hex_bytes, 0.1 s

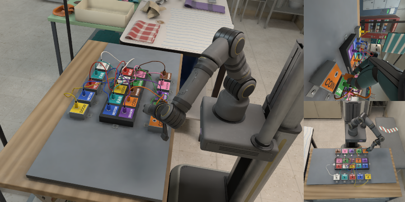R 73 678 753, 30 69 66, -90 -4 44, 0, tips 14 31 104, 14 50 105, 6 38 53. Base. Camera 780, 6 63 77, 100 -9 0

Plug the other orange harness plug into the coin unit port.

806805805800800800FFF7FF7AB83E7EF84C83F800800800800800800
